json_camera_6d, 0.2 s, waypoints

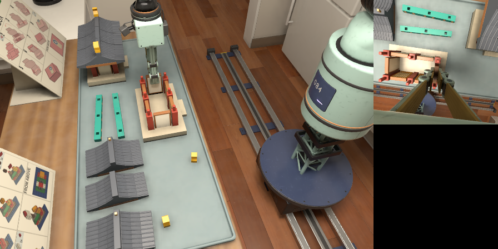R -119 -173 1012, 0 65 76, -23 -74 63, 11. Camera 771, 0 -65 -76
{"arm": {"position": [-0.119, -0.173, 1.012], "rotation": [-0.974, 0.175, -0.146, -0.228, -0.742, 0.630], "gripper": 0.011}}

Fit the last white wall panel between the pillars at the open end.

{"arm": {"position": [-0.120, -0.173, 1.015], "rotation": [-0.974, 0.175, -0.146, -0.228, -0.742, 0.630], "gripper": 0.000}}
